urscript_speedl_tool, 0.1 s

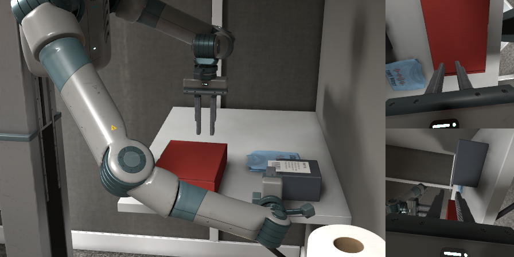R 206 559 1201, 14 0 99, 0 100 0, 31. L 38 507 1431, 0 100 0, -99 0 14, 30. Base. Camera 634, 0 33 94, 100 0 0

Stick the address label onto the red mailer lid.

speedl(in_tool([0.001, 0.003, 0.025, 0.00, 0.00, 0.00]), a=5) # right
rq_move(202) # right
speedl(in_tool([0.000, 0.000, 0.000, 0.00, 0.00, 0.00]), a=5) # left
rq_move(196) # left
set_base([0.000, 0.000, 0.00])
